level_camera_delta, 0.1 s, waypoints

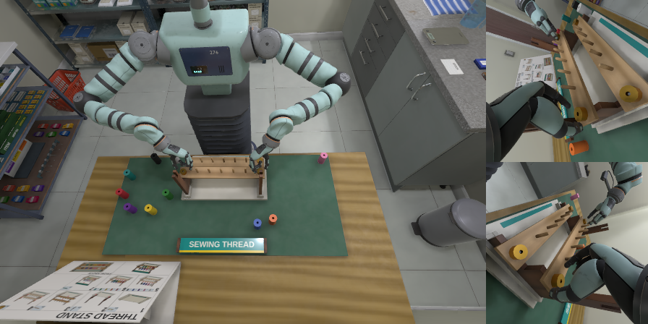R -279 771 400, -4 91 -40, 100 0 -9, 29, tips 13 11 104, 13 68 106, 5 37 62. L 28 765 382, 14 91 -39, 94 0 34, 20, tips 13 -17 105, 13 -61 105, 5 -37 62. Base. Camera 913, -5 88 48, 100 5 0

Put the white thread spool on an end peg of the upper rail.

R484500547516518495506t500496500i500503499m500500500 L510445503502490504501t500501500i500499500m500500500 B500500500
